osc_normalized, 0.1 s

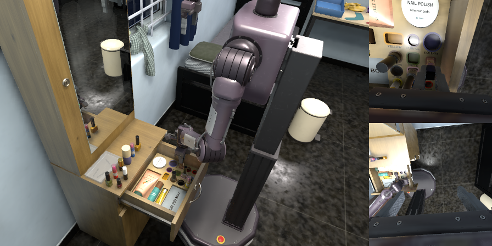R 392 -210 1241, 0 0 -100, 0 -100 0, 110. L 258 55 642, -1 0 -100, 1 -100 0, 16. Base. Camera -35 886 1730, 25 -69 -68, -91 -41 8

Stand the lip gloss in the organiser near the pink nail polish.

[0.000, 0.000, 0.000, 0.000, 0.000, 0.000, -1.00, 0.000, 0.000, -0.015, 0.000, 0.000, 0.000, 0.79, 0.000, 0.000, 0.000]
